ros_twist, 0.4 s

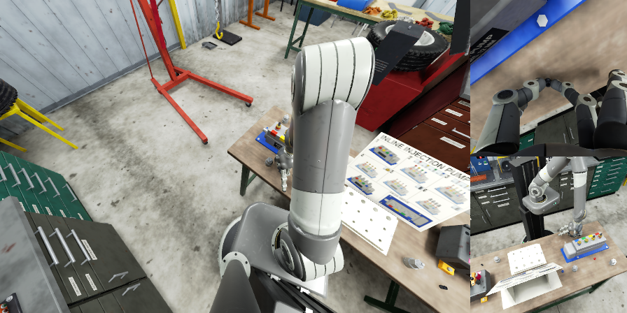R 428 68 28, -4 -3 -100, -83 -56 5, 8, tips 0 -18 175, 30 114 166, 0 13 177, -30 113 166. Base. Camera 2 180 820, 46 17 -87, 35 -94 0

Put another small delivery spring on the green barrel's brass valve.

twist: {linear: {x: -0.001, y: 0.000, z: 0.008}, angular: {x: 0.00, y: 0.00, z: 0.00}}
gripper: {position: 0.000}
thumb: {thumb_x: 0.000, thumb_y: 0.000, thumb_z: 0.000}
index: {index_x: 0.000, index_y: -0.021, index_z: 0.014}
middle: {middle_x: 0.000, middle_y: 0.000, middle_z: 0.000}
ring: {ring_x: 0.000, ring_y: -0.017, ring_z: 0.010}
cmd_vel: {linear: {x: 0.000, y: 0.000}, angular: {z: 0.000}}
